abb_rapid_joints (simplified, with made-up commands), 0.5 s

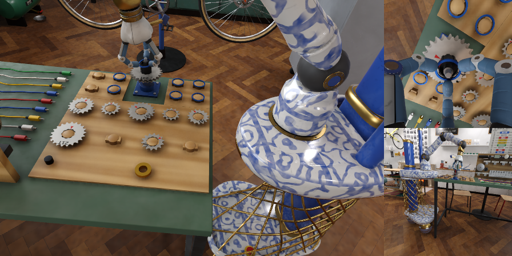R joints -2 40 -40 88 17 67 -119, 478 -232 961, -18 -6 -98, 18 98 -9, 36, tips 0 -26 132, 23 13 132, -23 13 132. Torso joints 530. Base. Camera 460 484 1401, -15 -69 -71, -99 13 8
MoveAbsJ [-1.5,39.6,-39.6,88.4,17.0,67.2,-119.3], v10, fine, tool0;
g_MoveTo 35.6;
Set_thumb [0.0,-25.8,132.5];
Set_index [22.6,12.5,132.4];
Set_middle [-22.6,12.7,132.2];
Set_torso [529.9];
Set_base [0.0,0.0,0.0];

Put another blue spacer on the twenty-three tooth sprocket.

MoveAbsJ [1.5,34.0,-37.1,96.1,22.0,58.4,-124.9], v80, fine, tool0;
g_MoveTo 21.0;
Set_thumb [0.0,-20.8,130.3];
Set_index [15.0,9.5,128.4];
Set_middle [-15.7,8.7,128.3];
